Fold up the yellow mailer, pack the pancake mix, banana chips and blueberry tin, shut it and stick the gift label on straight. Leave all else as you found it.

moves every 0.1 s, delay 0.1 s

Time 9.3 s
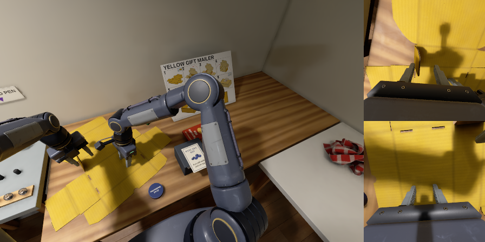C547 R437657337484597484429500570044e514563337 L398645332507600507570491571050e413546267

L529502442
L526503441
L522505440
L521508439
L522517443
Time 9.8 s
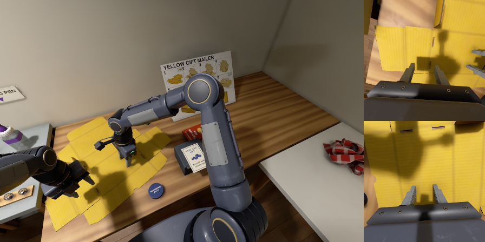C547 R436657337484597484429500570044e514563337 L411647301506600507570491571050e417537243

L521525452
L515522473
L509514493
L505508503
L504506504
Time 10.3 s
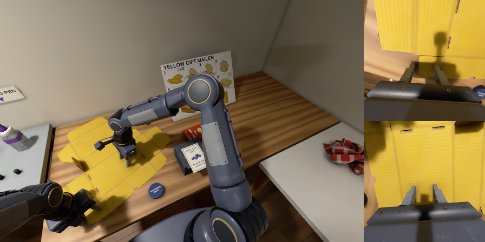C547 R436657337484597484429500570044e514563337 L419657285506600506570491571050e417536234

L504503505
L504502505
L505501506
L505500505
L504496504
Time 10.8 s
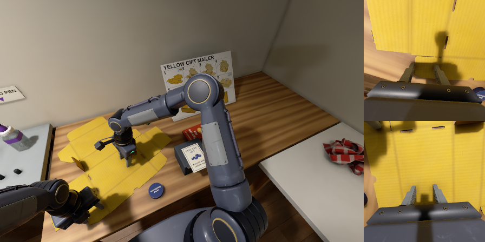C547 R437657337484597484429500570044e514563337 L421657287505600505570493571051e418536238

L503491503
L504485504
L505483505
L507483507
L508484509
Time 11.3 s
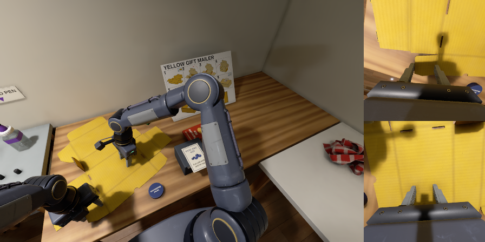C547 R437657338484597484429500570044e515563337 L422651288505600505570493571052e418535233

L510485511
L512488513
L516491517503500498500
L520494521504500496500
L523501524506501495500
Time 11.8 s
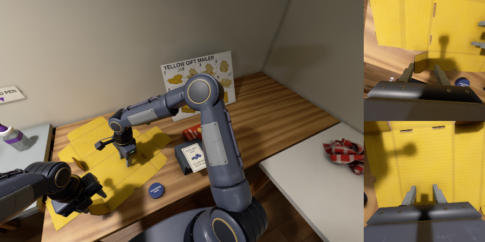C547 R437657338484598484429500570044e514563338 L427643293505600505570493571053e419535231

L525509525507501494500
L523519524507501493500
L519528520506501493500
L512533512505501494500
L508530509506500495500
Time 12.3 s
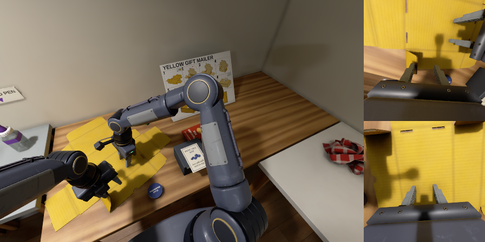C547 R436657337484597484429500570044e514563337 L437646304513598512569483570050e420535238

L507517508506500496500
L505512505504500497500
L503507503
hold
hold
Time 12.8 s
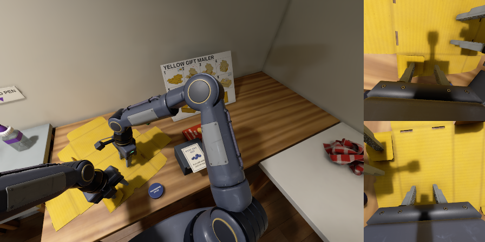C547 R437657337484597484429500570044e514563337 L440654307518597518568475569050e420537248

L496489495498500503500
L490477490494500506500
L480477484492500508500
L472484485492501508494
L470490502496507505500
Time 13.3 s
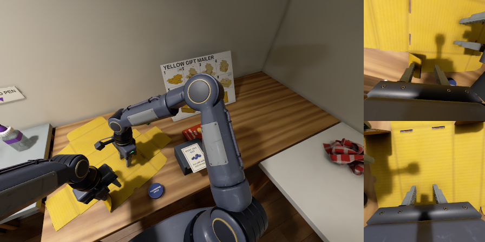C547 R436657337484597484429500570044e514563337 L434646302509599509570487571050e421535241

R503509500500502499506 L474494521501515503500
R508494503499509498500 L482499524504525502500
R515478506499519497500 L489501520506534502500
R523471508499528496500 L494502516507537503500
R530477507498535495500 L496504515507538503500
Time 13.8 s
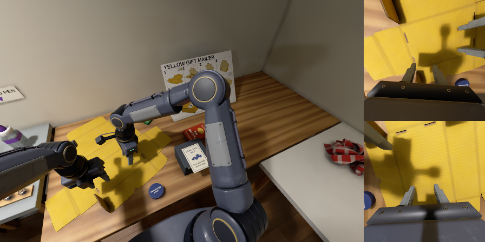C547 R441651339484598486443503582050e518560334 L424645310508599510593489535044e419536243

R534489507497537494500 L498507515506538503500
R536495507497537494500 L499508515506538503500
R536498507498536494500 L501509514506537502500
R537499507498536494500 L501510515507538502500
R537502505498536494500 L501510514507538502500
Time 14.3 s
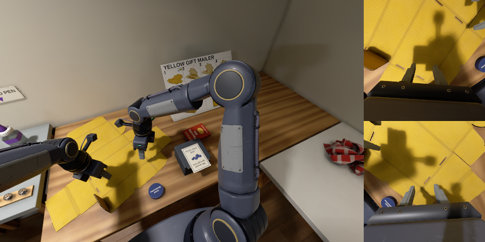C547 R460647343487599492510510599050e528548324 L423649319512598515593494464044e413539250

R536507504498536494500 L502510513506535502500
R529516501498536494500 L502512507504521502500
R524523498497535494500e496501501 L501513502502508501500
R513516497498521496500e496502504 L500511499
R505506499 L500509499
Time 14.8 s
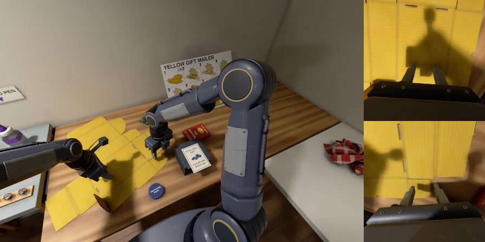C547 R475654344493600493568509572050e532544319 L423655323516597516571500429044e407544257

R499504498 L501508499
R497508496 L501507499
R496508495 L501510498
R496505496 L502512498
R496503496
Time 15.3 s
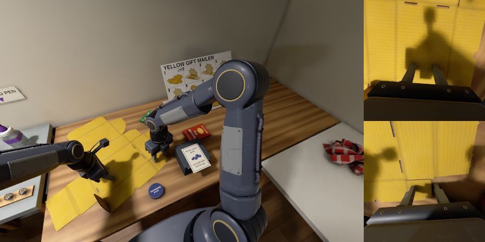C547 R474657343494600494570509571050e529546321 L423657324516597517571500430044e407545259

R496501496
R495501495
R496500495
R497496495 L502512498
R497490495
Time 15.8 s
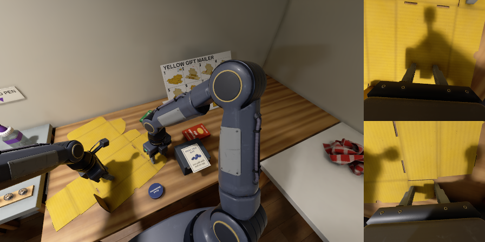C547 R473658342495600495570508571052e528546321 L423657324516597516571500430044e407545259

R497485493
R496483492
R495483490
R494484488
R492485486
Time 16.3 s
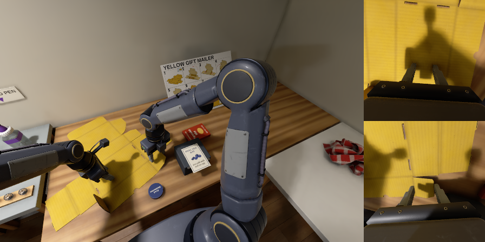C547 R472650340494600495570508571052e530543317 L423657324516597516571500429044e407545259

R490488484
R487489485498500502500
R484491483497500503500
R482497481496500503500
R481502480496500503500
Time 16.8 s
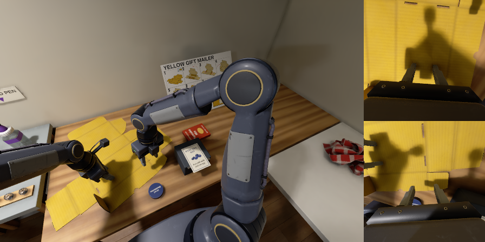C547 R465644332491599491570512571050e531541314 L423657324516597516571500429044e407545259

R482507481496500504500
R485511484496500504500
R487514487496500504500
R489515489497500504500
R493515492497500503500
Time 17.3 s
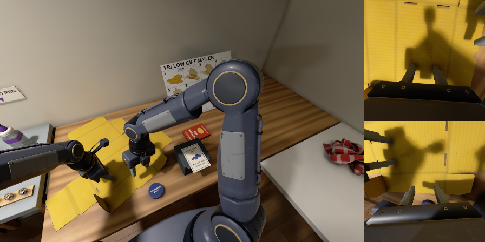C547 R456650323485598484568522570050e525543317 L423657324516597516571500429044e407545259

R496514495497500503500
R498509498
R501501500501500500500
R509489505505500495500
R518480510509500491476
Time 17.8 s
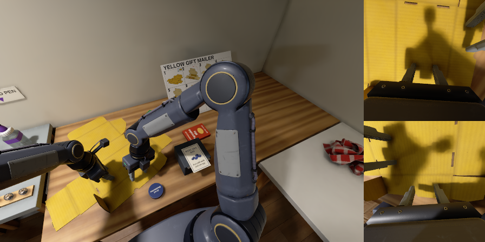C547 R456654321483597483568524569050e523546320 L423657324516597516571500429044e407545259

R529481517511500490500
R536487522510500490460
R528493517507500493460
R517495509505500495463
hold
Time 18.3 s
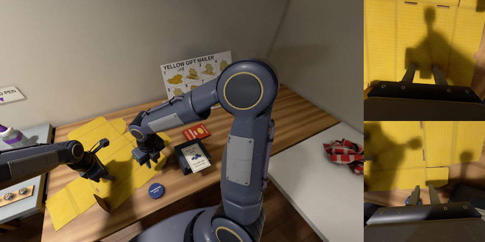C547 R470646330498600499570502571016e529540311 L423657324516597516571500429044e407545259

R502499500
hold
hold
hold
R503502509499500501540
R506504517498501501540
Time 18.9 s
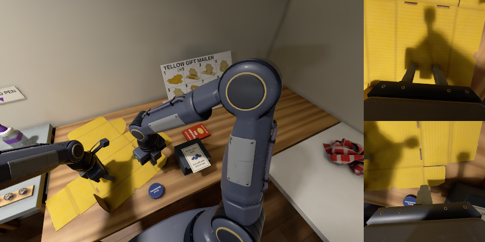C547 R471646330500600500570500572000e529539310 L423657324516597516571500429044e407545259

R507506521498501502540
R507506519498500502540
R507509518498500502540
R507512516498500502536
R507514513498500502500
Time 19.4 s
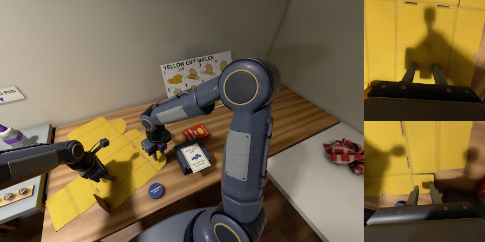C547 R474650341496600496570506571036e531542315 L423657324516597516571500429044e407545259

R506516510498500502500
R503515505
R499511500
R497508497
R497505496
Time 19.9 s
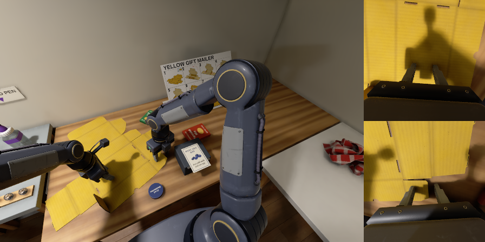C547 R476657344494600494570509571051e530545320 L423657324516597516571500429044e407545259

R497503495
R495503494
R493502492
R493502492
hold
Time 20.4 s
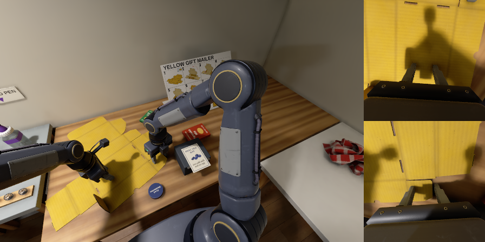C547 R474658342495600495570507571051e527545320 L423657324516597516571500429044e407545259

R498502496
R498502497
hold
R498502497
R498501496
R497499496
R498495497
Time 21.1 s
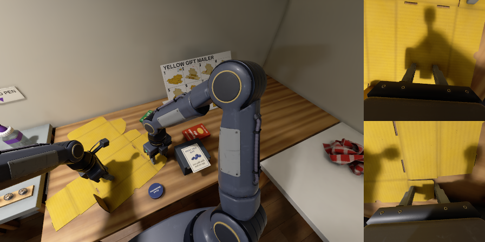C547 R473658341495600495570507571052e527545320 L423657324516597516571500429044e407545259

R498491497
R497487496
R496484495
R495483494
R494484493
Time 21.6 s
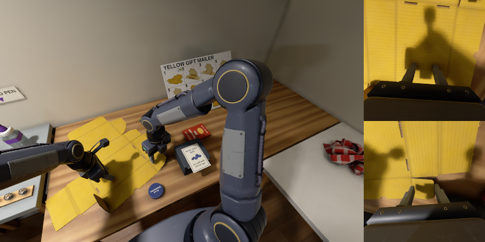C547 R473653340494600494570508571051e529543317 L423657324516597516571500429044e407545259

R496490495
hold
hold
R496495495
R491490489
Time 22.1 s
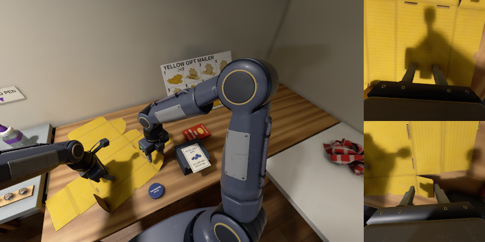C547 R471648339494600494570508571051e530542315 L423657324516597516571500429044e407545259

R487490484498500501500
R485492481497500503500
R482497480496500504500
R481502480496500504500
R482508481496500504500
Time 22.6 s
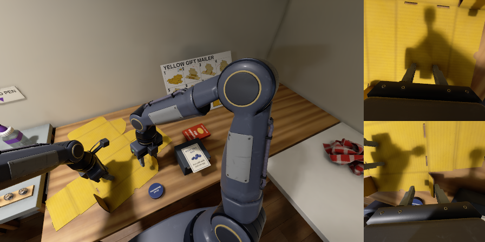C547 R464644331491599490570513570051e529541314 L423657324516597516571500429044e407545259

R484512483496500504500
R487514487496499504500
R489516489496500504500
R493516492497500503500
R496514495497500502500
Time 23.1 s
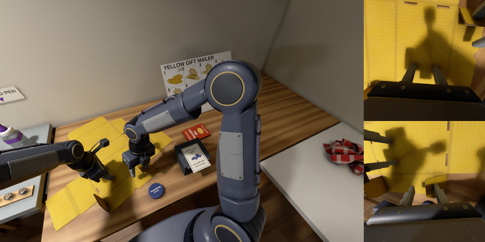C547 R456651322484597484569523569051e524544317 L423657324516597516571500429044e407545259

R498508498
R501502500500500500500
R508490504505500496500
R518481510509500491476
R529481517511500490500
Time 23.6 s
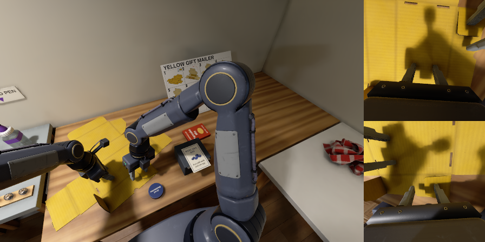C547 R456653322485598484569522569051e523544317 L423657324516597516571500429044e407545259

R536487522510500491460
R528493517507500493460
R516496509504500495472
R506497502
R502498500501500499500
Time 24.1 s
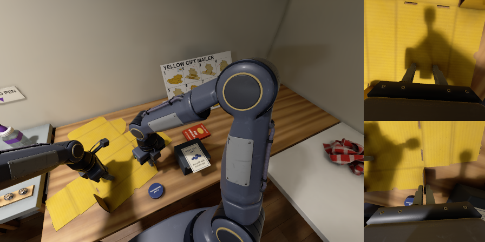C547 R470646330499600499570501571003e528539310 L423657324516597516571500429044e407545259

hold
hold
R494492507500500499504
R486485515
R478484521501500501500
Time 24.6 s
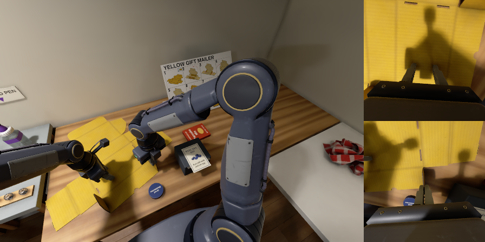C547 R470646331501600499570500571002e527540310 L423657324516597516571500430044e407545259

R474488524502500503504
R472495525
R471502525
R473510524
R477515521
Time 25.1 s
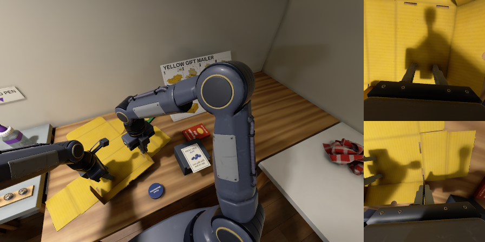C547 R458642343502600498570500572003e519544316 L423657324516597517572501430044e407545259

R485512513
R493507504501501501500
hold
hold
R500500500500500500500
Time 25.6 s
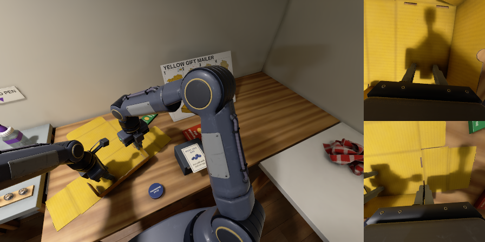C547 R452645348501600499570500571003e513548320 L423657324516597517571500430044e407545259

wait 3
R500500499500500500540
R500500499500500500540
R500500499500500500540
R500500500500500500540
R500500500500500500540
R500500500500500500528
R500499499
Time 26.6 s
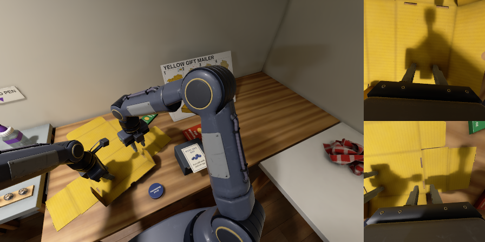C547 R452645348501600499570500572036e513548320 L423657324516597517571500430044e407545259

hold
R499499501
R490501517499501502500
R478503536498500503500
R475506549498499503500
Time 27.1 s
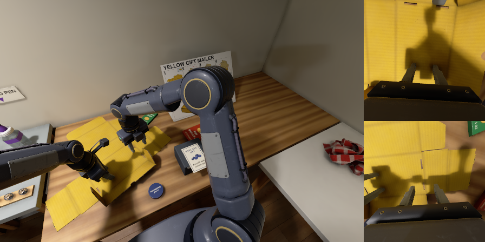C547 R450645351500600499570501571050e512549321 L423657324516597517571500430044e407545259

R480508554498499503500
R485516551498500503500
R486525546498500503500
R490524527
R496516509500500501500
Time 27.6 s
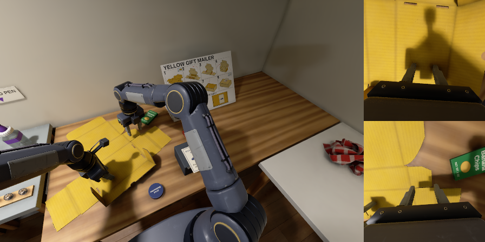C547 R440653378495600494569508572050e501569336 L423657324516597517571500430044e407545259

R498509499
R498506496
R496503495
R495503494
R494502492
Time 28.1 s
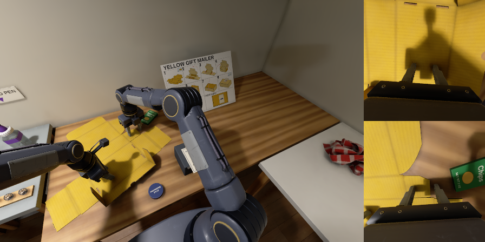C547 R438658380494600494569508572051e499573337 L423657324516597517571500430044e407545259

R493502491
R494501492
R495499494
R496496495
R496492495
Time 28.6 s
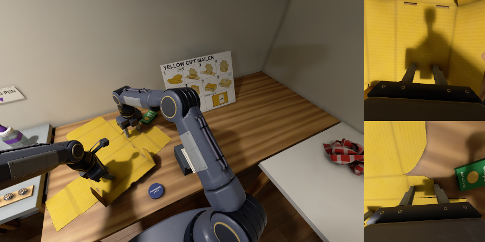C547 R436658378495600495570507572051e498572336 L423657324516597517571500430044e407545259

R496487494
R495483493
R493482491
R491483490
R489485488
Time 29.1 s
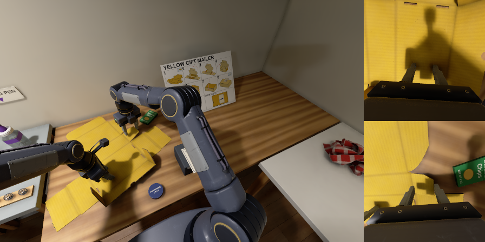C547 R436651377495600495570508571051e498570335 L423657324516597517571500430044e407545259

R487487486
R484491483497499502500
R481494479496499503500
R478501475495499505500
R475508473494499505500
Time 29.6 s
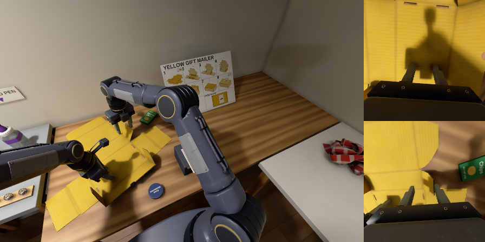C547 R430643372494600494569509571052e496568332 L423657324516597517571501430044e406545259

R476518473493499505500
R480527478494499505500
R487533485494499505500
R493533492495500504500
R492516491496500505500
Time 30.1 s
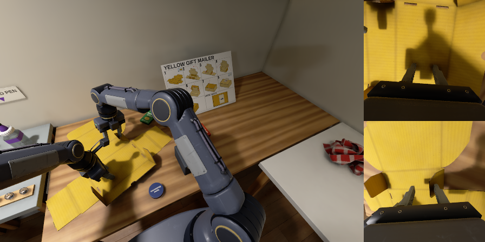C547 R420648361487598485568519571050e493570331 L423657324516597517571500430044e407545259

R495514493497500504500
R497509496
hold
R503493505504500496500
R508482515508500492476
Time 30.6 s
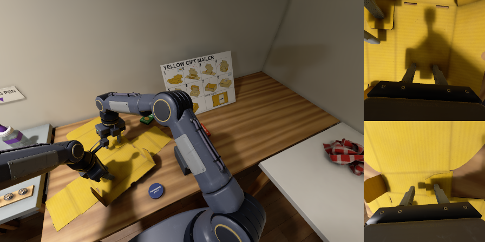C547 R417654358482597481567526569050e493573333 L423657324516597517571500430044e407545259

R515479527510500490500
R522485536510500490460
R518492530508500493460
R510494519506500495460
R503497507503500497471
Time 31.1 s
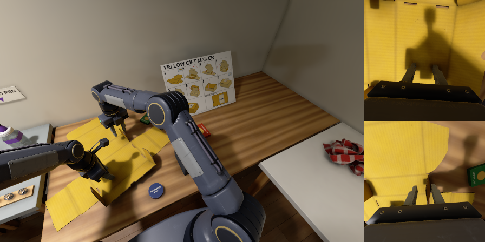C547 R425647372498600497570504572029e490572330 L423657324516597517571500430044e407545259

hold
hold
hold
hold
hold
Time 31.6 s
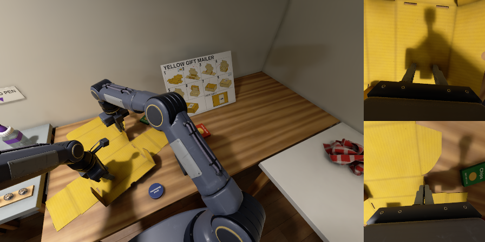C547 R426646374501600500570500572002e489573330 L423657324516597517571500430044e407545259

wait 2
R507493493500499502504
R515487486501499503500
R521485479
R523488475500499500504
R524494473500498500500
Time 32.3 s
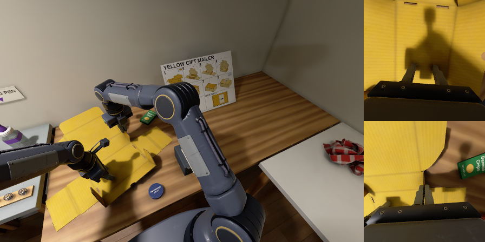C547 R432642369497600503570500571003e496563327 L423657324516597516570500429044e407545258

R525501472
R524509474498499500500
R522514476499499500500
R519518479499498500500
R515521483
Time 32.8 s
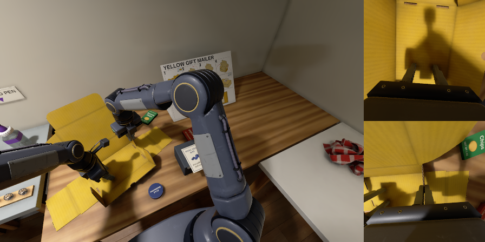C547 R443644358493600506570500572003e508551321 L423657324516597516570500429044e407545259

R509522490499499499500
R503522496
R499525500
R497528502
R498529501
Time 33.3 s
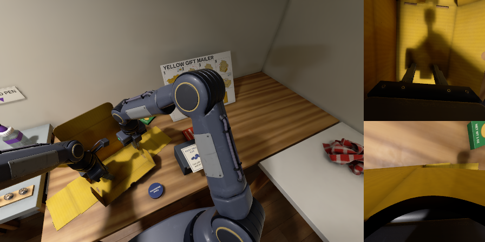C547 R446653355494600506569500572003e508551322 L423657324516597517571501429044e406545260

R499527501
R500520500
hold
hold
R500513500499499499490 L502490495499501503500
L505469492499502507540
